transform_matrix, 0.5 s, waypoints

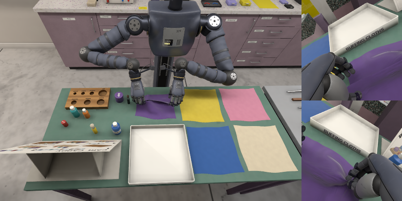R 409 -187 51, 3 19 -98, 100 0 3, 0, tips 13 45 122, 21 56 126, 3 55 125, -12 49 119, -28 51 109. L 409 -26 52, 4 -19 -98, -100 0 -4, 41, tips 15 -19 124, 21 -74 125, 4 -75 125, -13 -75 121, -28 -77 109. Base. Camera 978 -198 826, -59 6 -80, 6 100 3
right matrix: -0.009 0.999 0.031 0.409 0.982 0.003 0.189 -0.187 0.189 0.032 -0.981 0.051; gripper: 0.000; thumb: 0.013 0.045 0.122; index: 0.021 0.056 0.126; middle: 0.003 0.055 0.125; ring: -0.012 0.049 0.119; little: -0.028 0.051 0.109
left matrix: -0.006 -0.999 0.040 0.409 -0.982 -0.002 -0.189 -0.026 0.189 -0.041 -0.981 0.052; gripper: 0.041; thumb: 0.015 -0.019 0.124; index: 0.021 -0.074 0.125; middle: 0.004 -0.075 0.125; ring: -0.013 -0.075 0.121; little: -0.028 -0.077 0.109
base: 0.000 0.000 0.000

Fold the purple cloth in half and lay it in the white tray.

right thumb: 0.020 0.074 0.105; index: 0.019 0.035 0.116; middle: 0.005 0.045 0.120
left matrix: -0.006 -0.999 0.040 0.409 -0.982 -0.002 -0.189 -0.027 0.189 -0.041 -0.981 0.049; gripper: 0.055; thumb: 0.015 -0.012 0.124; index: 0.021 -0.081 0.125; middle: 0.004 -0.082 0.125; ring: -0.013 -0.082 0.121; little: -0.028 -0.084 0.110
